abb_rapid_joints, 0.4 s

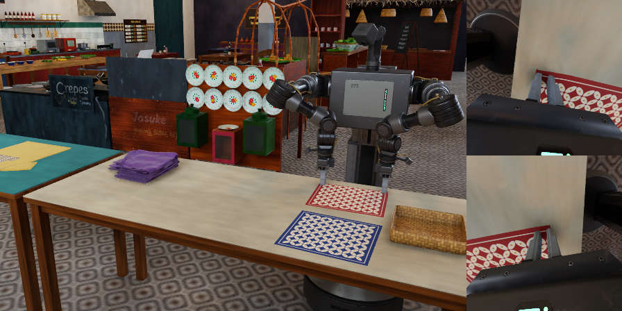R joints 94 13 -123 128 -62 -16 107, 356 -132 13, 1 0 -100, -100 -5 -1, 12. L joints 90 13 -118 130 -68 -17 117, 342 130 13, 0 0 -100, 100 5 0, 12. Torso joints 716. Base. Camera 2173 256 689, -87 -40 -29, -42 91 0
T_ROB_R: MoveAbsJ [93.8,12.7,-122.6,127.9,-61.8,-16.1,107.3], vmax, fine, tool0;
T_ROB_R: g_MoveTo 12.3;
T_ROB_L: MoveAbsJ [90.4,12.9,-118.3,130.0,-67.6,-17.4,116.6], vmax, fine, tool0;
T_ROB_L: g_MoveTo 12.4;
Set_torso [716.4];
Set_base [0.0,0.0,0.0];

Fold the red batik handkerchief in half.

T_ROB_R: MoveAbsJ [93.4,12.6,-122.8,128.6,-61.9,-16.7,108.1], vmax, fine, tool0;
T_ROB_R: g_MoveTo 21.0;
T_ROB_L: MoveAbsJ [90.0,12.7,-118.4,130.5,-67.6,-18.0,117.3], vmax, fine, tool0;
T_ROB_L: g_MoveTo 20.9;
Set_base [-0.2,0.0,0.0];
